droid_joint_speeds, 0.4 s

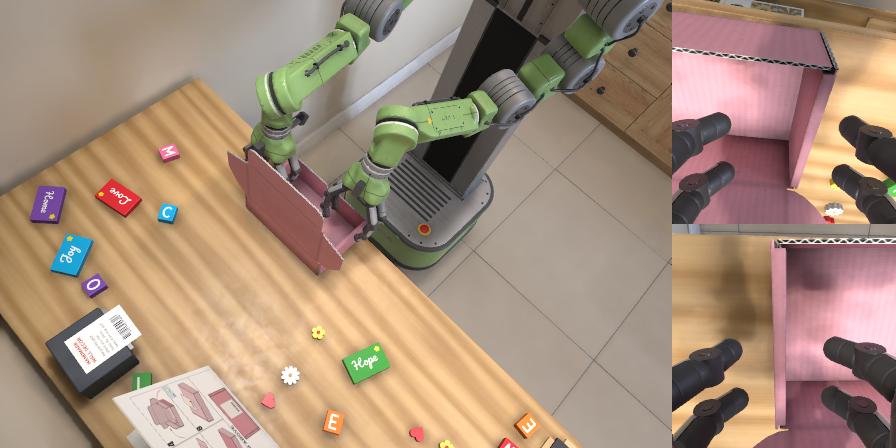R joints -8 40 34 25 40 -118 -44, 680 -109 94, 6 1 -100, -4 100 1, 51, tips 19 -34 147, 18 33 147, -18 33 147, -18 -33 147. L joints -14 5 61 45 27 -109 -35, 642 90 103, 37 4 -93, -12 99 0, 69, tips 18 43 147, 18 -42 147, -18 -42 147, -18 42 146. Torso joints 706. Base. Camera 1129 355 1140, -40 -24 -89, -70 70 13

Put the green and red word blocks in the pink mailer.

[0.38, -0.34, 0.10, 0.43, -0.03, 0.31, -0.69, 0.18, 0.000, -0.056, 0.000, 0.000, 0.056, 0.001, 0.000, 0.056, 0.001, 0.000, -0.055, 0.001, 0.15, -0.11, 0.11, -0.02, -0.11, -0.12, 0.54, 0.15, 0.000, 0.035, 0.000, 0.000, -0.035, 0.001, 0.000, -0.035, 0.001, 0.000, 0.034, 0.001, 0.000, 0.000, 0.000, 0.000]
